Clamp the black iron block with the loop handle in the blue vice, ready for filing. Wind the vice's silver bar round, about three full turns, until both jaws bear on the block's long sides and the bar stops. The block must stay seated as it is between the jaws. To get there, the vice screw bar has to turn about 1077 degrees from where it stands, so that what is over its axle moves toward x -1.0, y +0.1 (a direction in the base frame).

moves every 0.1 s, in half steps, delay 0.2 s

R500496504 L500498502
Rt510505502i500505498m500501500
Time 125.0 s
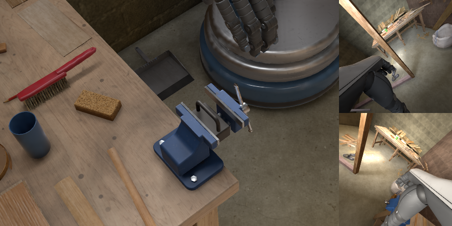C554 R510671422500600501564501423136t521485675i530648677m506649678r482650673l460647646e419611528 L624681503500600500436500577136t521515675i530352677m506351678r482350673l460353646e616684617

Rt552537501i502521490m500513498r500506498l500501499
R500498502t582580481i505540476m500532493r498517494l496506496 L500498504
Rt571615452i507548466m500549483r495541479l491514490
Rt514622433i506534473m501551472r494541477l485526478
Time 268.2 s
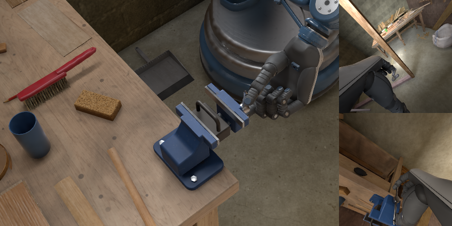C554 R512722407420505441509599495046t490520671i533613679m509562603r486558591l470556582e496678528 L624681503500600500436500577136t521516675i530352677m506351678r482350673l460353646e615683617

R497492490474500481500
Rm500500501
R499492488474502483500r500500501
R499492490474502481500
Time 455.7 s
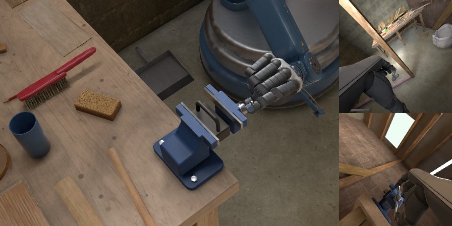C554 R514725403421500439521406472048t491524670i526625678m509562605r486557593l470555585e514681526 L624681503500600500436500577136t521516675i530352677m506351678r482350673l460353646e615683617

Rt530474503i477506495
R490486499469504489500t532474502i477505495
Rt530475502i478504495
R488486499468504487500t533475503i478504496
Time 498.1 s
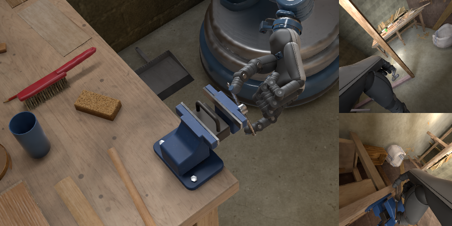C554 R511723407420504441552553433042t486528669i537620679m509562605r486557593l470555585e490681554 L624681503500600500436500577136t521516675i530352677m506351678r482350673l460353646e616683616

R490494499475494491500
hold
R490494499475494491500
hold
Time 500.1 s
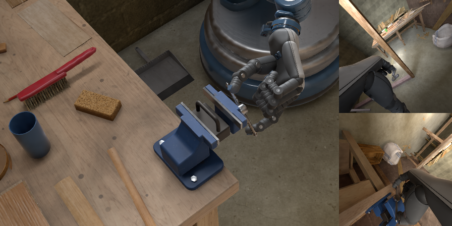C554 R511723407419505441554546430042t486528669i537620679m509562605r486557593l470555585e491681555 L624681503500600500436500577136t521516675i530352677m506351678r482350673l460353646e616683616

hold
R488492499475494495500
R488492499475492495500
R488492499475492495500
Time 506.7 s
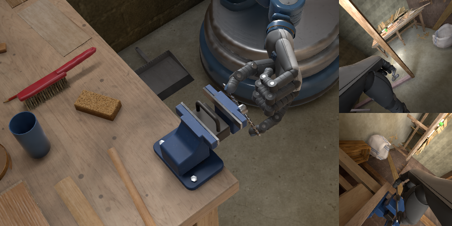C554 R511724407420506441559521422041t485529669i536621679m509562605r486557593l470555585e493682560 L624681503500600500436500577136t521516675i530352677m506351678r482350673l460353646e616683616

Ri463531488
hold
R488486499478494502500
R488488499478494500500
hold
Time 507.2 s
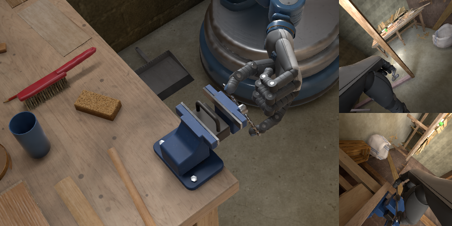C554 R511724407420506441559521422042t485529669i535622679m509562605r486557593l470555585e493682560 L624681503500600500436500577136t521516675i530352677m506351678r482350673l460353646e616683616

hold
R488488499478494502500
R486488501478494502500i464530488
R486488501478494502500
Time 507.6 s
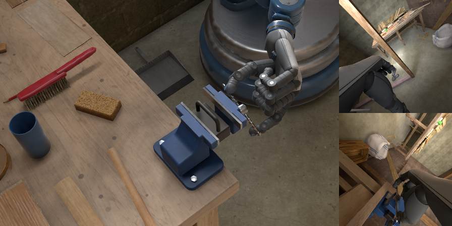C554 R511724407420507441559519422042t485529669i535621679m509562605r486557593l470555585e493682560 L624681503500600500436500577136t521516675i530352677m506351678r482350673l460353646e616683617

hold
R486488501478494504500
R486486501478494504500
R486486501478494504500
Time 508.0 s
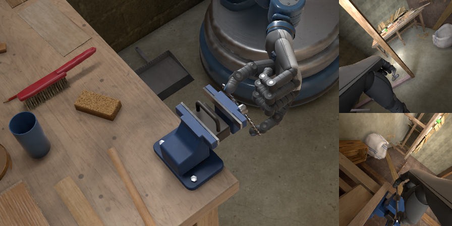C554 R512724407420507441559516421041t485529669i535621679m509562605r486557593l470555585e493682560 L624681503500600501436500577136t521516675i530352677m506351678r482350673l460353646e616683617

R486488501478494504500i463530489
R486488501478494504500
R486486501478494504500
R486488501478494504500
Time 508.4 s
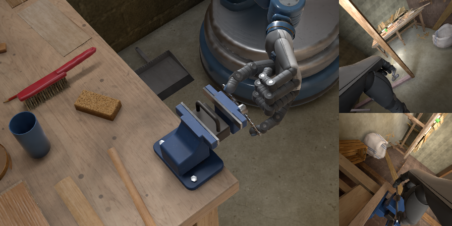C554 R512725407420507441560515421041t485529669i536621679m509562605r486557593l470555585e493682560 L624681503500600500436500577136t521516675i530352677m506351678r482350673l460353646e616683616

R486488501478494504500
hold
R486488501478494504500
hold
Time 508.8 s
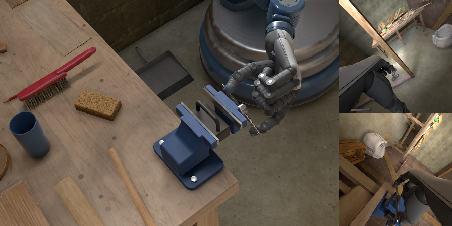C554 R512725407420507441560513421041t484529669i536621679m509562605r486557593l470555585e493682560 L624681503500600500436500577136t521516675i530352677m506351678r482350673l460353646e616683616

R486488501478494504500
R486488501478494504500
Ri463529489
R486488501478494504500
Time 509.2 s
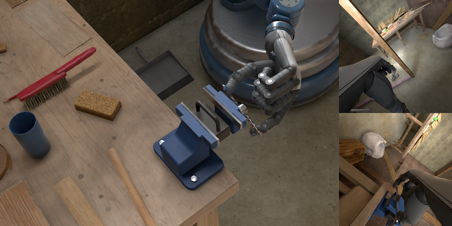C554 R512725407420507441560511421041t485529669i536621679m509562605r486557593l470555585e493682560 L624681503500600500436500577136t521516675i530352677m506351678r482350673l460353646e616683616

hold
R486488501478494504500
R486488501478496504500i464529489
R486488501478496504500
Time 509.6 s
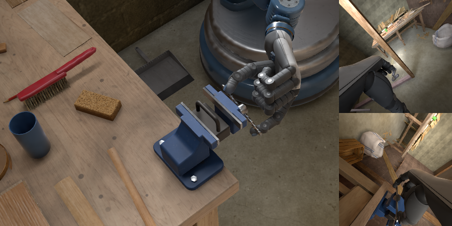C554 R512725407420507440560510421041t485529669i536621679m509562605r486557593l470555585e493682560 L624681503500600500436500577136t521516675i530352677m506351678r482350673l460353646e616683616

R486488501478496502500
R486488501478496502500
R486488501478496502500i464528490
R486488501478496502500
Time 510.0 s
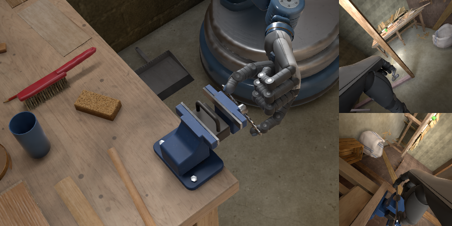C554 R512725407420506440560509421041t485529669i536621679m509562605r486557593l470555585e492681560 L624681503500600500436500577136t521516675i530352677m506351678r482350673l460353646e616683616

R486488501478496502500
R486488501478496502500
hold
R486488501476496503500
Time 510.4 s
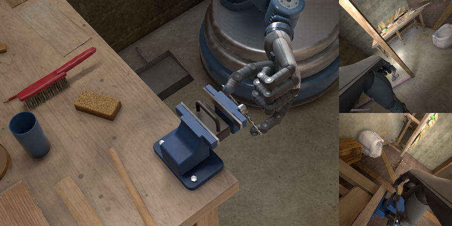C554 R512725407420507440560507421041t485529669i536621679m509562605r486557593l470555585e492681560 L624681503500600500436500577136t521516675i530352677m506351678r482350673l460353646e616683617

hold
Ri464528489
R486488501478496502500
hold
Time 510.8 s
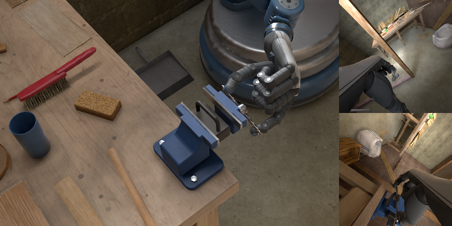C554 R512725407420506440561505421041t485529669i536621679m509562605r486557593l470555585e492681559 L624681503500600500436500577136t521516675i530352677m506351678r482350673l460353646e616683617

R486488501478496502500
Ri464528489
R486488501476496503500
hold
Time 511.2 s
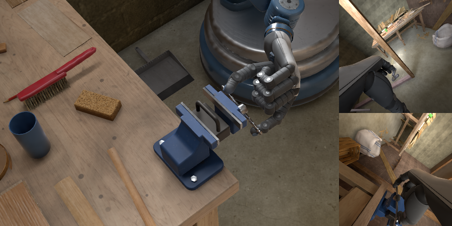C554 R512725407420507440560504420041t485529669i536621679m509562605r486557593l470555585e492681559 L624681503500600500436500577136t521516675i530352677m506351678r482350673l460353646e616683617

hold
R486488501478498502500i464527490
R486488503478496500500
R486488501476496501500
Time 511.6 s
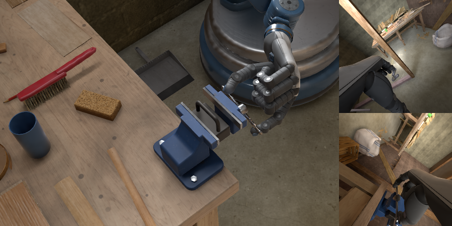C554 R512725407420506440561502420041t485529669i536621679m509562605r486557593l470555585e492681559 L624681503500600501436500577136t521516675i530352677m506351678r482350673l460353646e616683617

hold
R486488501478498500500
R486488501478498500500
hold
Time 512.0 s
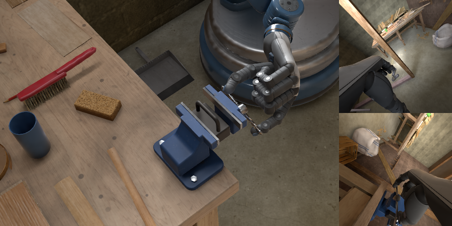C554 R512725407421505439561501421041t485529669i536621679m509562605r486557593l470555585e491681559 L624681503500600500436500577136t521516675i530352677m506351678r482350673l460353646e616683617

R486488501476498501500
Ri464526490
hold
hold
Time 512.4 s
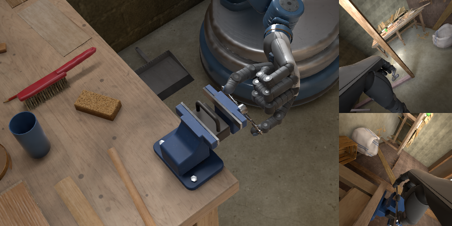C554 R512725407421505439561500420041t485529669i536621679m509562605r486557593l470555585e491681559 L624681503500600500436500577136t521516675i530352677m506351678r482350673l460353646e616683617

hold
hold
hold
hold
R486488501478498498500i464525490
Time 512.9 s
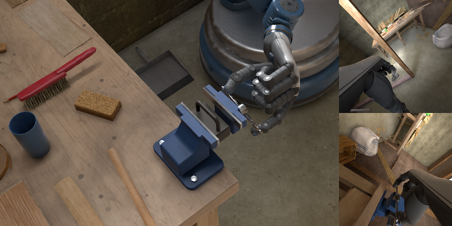C554 R512725407421505439561499420042t486529669i536622679m509562605r486557593l470555585e491681559 L624681503500600500436500577136t521516675i530352677m506351678r482350673l460353646e616683617

hold
Ri464525491
hold
R486488501478498498500i464524491
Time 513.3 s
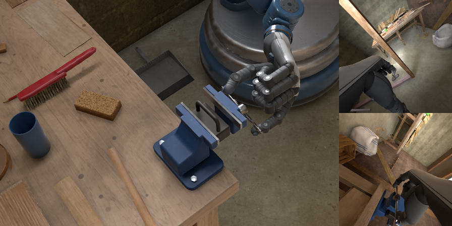C554 R512725407421504439561499420042t487528669i536622679m509562605r486557593l470555585e491681558 L624681503500600501436500577136t521516675i530352677m506351678r482350673l460353646e616683617

hold
hold
hold
R486488501477498496500i464523491
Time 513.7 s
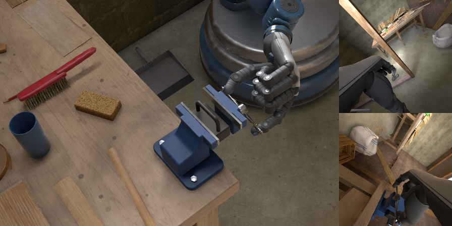C554 R512724407421504439561498421042t487528670i536622679m509562605r486557593l470555585e491681558 L624681503500600501436500577136t521516675i530352677m506351678r482350673l460353646e616683617

hold
Ri464523491
hold
R486490501478498498500i465522491
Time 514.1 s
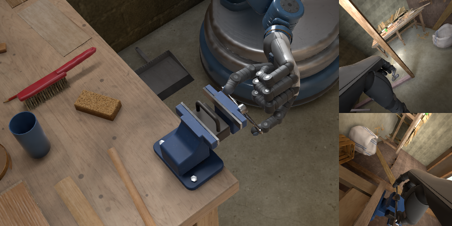C554 R512724407421505439561497421042t488528670i536622679m509562605r486557593l470555585e491681558 L624681503500600501436500577136t521516675i530352677m506351678r482350673l460353646e616683617

hold
hold
R486488501
R486488501477498496500i465522491
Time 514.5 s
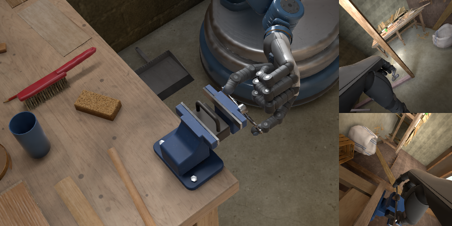C554 R512724407421504439561497421043t488528670i536622679m509562605r486557593l470555585e491681558 L624681503500600500436500577136t521516675i530352677m506351678r482350673l460353646e616683617

Rt528472502
R486490501477498496500i465521491
R486490501477498496500
Rt528473503
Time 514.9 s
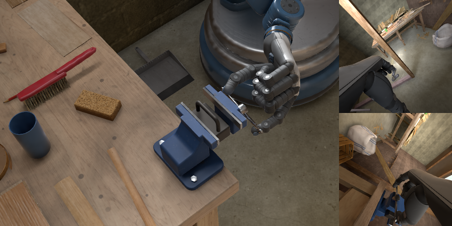C554 R512724406421504439561496421043t489527670i536621679m509562605r486557593l470555585e491681558 L624681503500600501436500577136t521516675i530352677m506351678r482350673l460353646e616683617

R486490501477498496500
R486490503475498497500t528474503
Rt528473503
Rt528473503
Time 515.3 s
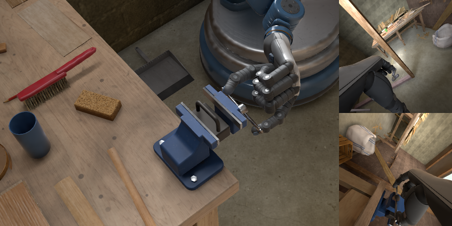C554 R512724406421505439560494421043t488527669i536620679m509562605r486557593l470555585e491681558 L624681503500600500436500577136t521516675i530352677m506351678r482350673l460353646e616683617

R486490503478498498500
R486490503476498499500
R486490501475498497500i465522492
hold
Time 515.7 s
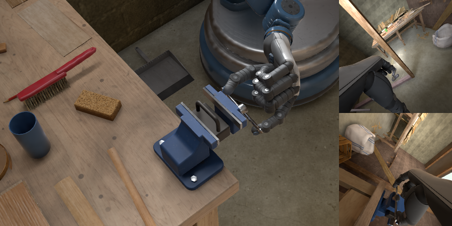C554 R512724406421504439560493421043t489527670i536621678m509562605r486557593l470555585e491681557 L624681503500600501436500577136t521516675i530352677m506351678r482350673l460353646e616683617

hold
R486490503477498496500
R486490503475498497500
R486490501475498495500t528473503i464522493
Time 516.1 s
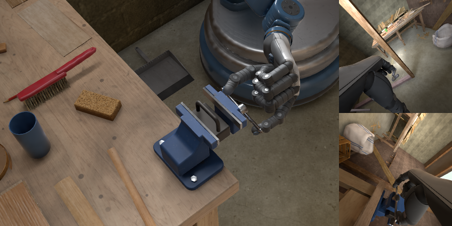C554 R512724406421504439560492421043t489527670i536621679m509562605r486557593l470555585e491681557 L624681503500600500436500577136t521516675i530352677m506351678r482350673l460353646e616683617

hold
hold
R484492502475500497500
hold
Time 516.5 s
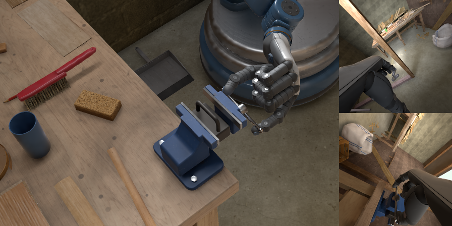C554 R512724406421504439561490421043t489527670i536621680m509562605r486557593l470555585e490681557 L624681503500600500436500577136t521516675i530352677m506351678r482350673l460353646e616683617

R486490501475500495500
R486490501i464522491
R486490501475500495500
hold
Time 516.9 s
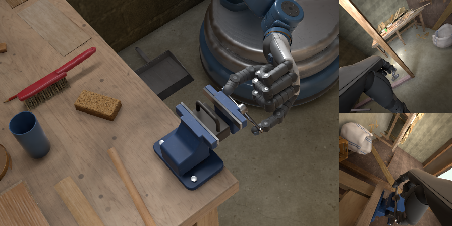C554 R512724406421503439561489421043t489527670i536621680m509562605r486557593l470555585e490681557 L624681503500600501436500577136t521516675i530352677m506351678r482350673l460353646e616683617

R484492502475500495500
Ri464523490
R484492504475500495500
R486492503475500495500
